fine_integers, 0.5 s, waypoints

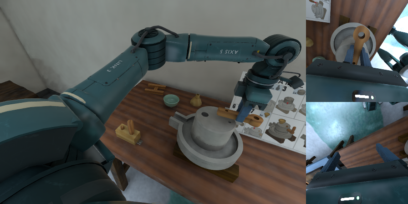R 328 -351 310, 0 0 -100, 0 100 0, 110. L 517 56 239, -1 0 -100, -94 -33 1, 20. Base. Head 42 38. Camera 93 59 541, 58 53 -62, 68 -74 0
32835,-35061,30988,-15,-31415,28,11000,51749,5621,23898,25587,-18083,-98,1970,0,0,0,7414,6655

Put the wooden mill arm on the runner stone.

32834,-35088,30974,-14,-31415,3,11000,53881,-2659,19784,24789,-19213,86,873,1,15,0,7405,6655
